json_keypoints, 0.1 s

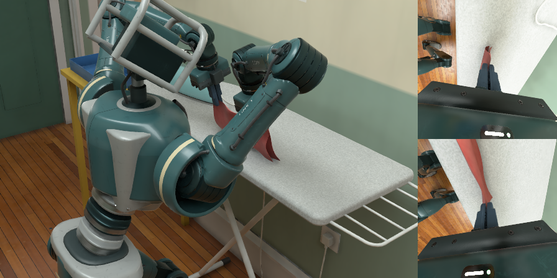R 361 -58 191, 29 0 -96, 96 0 29, 2. L 359 150 191, 28 -1 -96, 96 0 28, 2. Base. Camera -472 -1015 809, 50 73 -46, 82 -57 0
{"right": {"points": [326.0, -57.9, 305.2, 350.5, -58.4, 187.3, 371.8, -58.5, 193.8]}, "left": {"points": [325.7, 150.6, 306.2, 369.7, 149.6, 194.0, 348.4, 149.7, 187.8]}, "base": [0.0, 0.0, 0.000]}

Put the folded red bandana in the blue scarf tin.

{"right": {"points": [304.6, -48.3, 329.7, 316.8, -48.4, 209.9, 337.3, -48.5, 213.8]}, "left": {"points": [303.9, 160.8, 331.4, 334.7, 160.5, 215.0, 314.2, 160.4, 211.4]}, "base": [-0.1, 0.0, 0.000]}
